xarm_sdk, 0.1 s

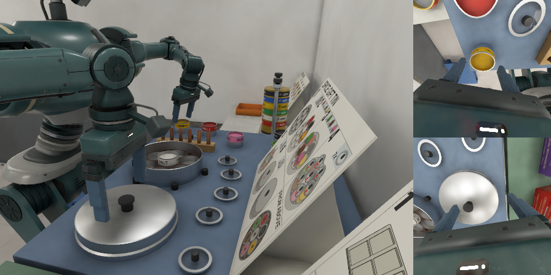R 348 -288 112, -1 0 -100, 0 -100 0, 110. L 236 317 59, -25 9 -96, -35 -94 0, 72. Base. Camera 587 -636 365, -24 90 -36, 97 26 0
right.set_servo_cartesian([348.3, -287.8, 111.5, -179.9, 0.3, 0.0])
right.set_gripper_position(850)
left.set_servo_cartesian([236.3, 317.4, 59.0, -179.9, 15.4, -20.4])
left.set_gripper_position(558)
base.move(0.0, 0.0, 0.0)

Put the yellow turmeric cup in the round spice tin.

left.set_servo_cartesian([236.4, 317.6, 45.9, -179.9, 15.3, -20.4])
left.set_gripper_position(562)
base.move(-0.1, -0.1, 0.0)
